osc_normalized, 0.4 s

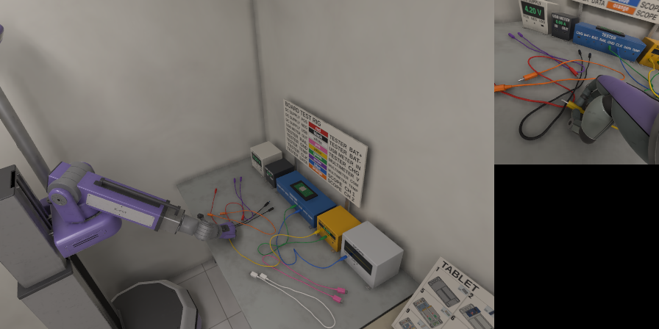R 538 -182 -2, 5 42 -90, 99 -12 0, 0, tips 18 36 104, 19 56 102, 6 34 82, -8 30 74, -17 31 67. Base. Camera 192 -1169 1098, 38 73 -57, 84 -53 -12

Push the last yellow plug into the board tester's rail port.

[-0.001, -0.025, 0.068, 0.000, 0.000, 0.000, 1.00, 0.003, 0.016, -0.014, 0.001, -0.006, -0.002, 0.007, -0.009, -0.030, 0.002, -0.008, -0.027, 0.002, -0.008, -0.033, 0.000, 0.000, 0.000]
